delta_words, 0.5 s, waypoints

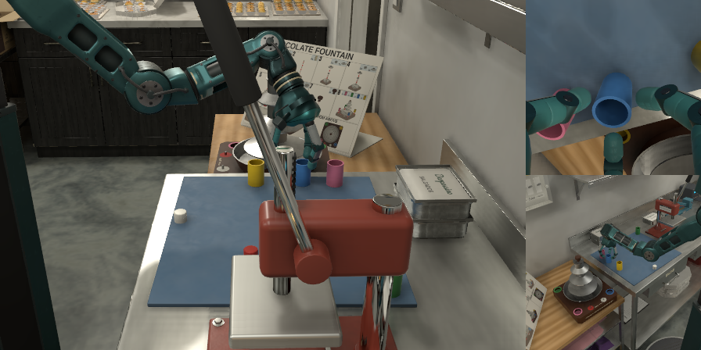R 85 511 1161, 14 99 1, -59 7 81, 46, tips 0 -31 153, 27 16 152, -27 16 152. Base. Camera 1458, 0 43 90, 100 0 0

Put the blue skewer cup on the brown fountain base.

R down 15 tipaway 0 open 1t500500500i500500500m500500500 B500500500
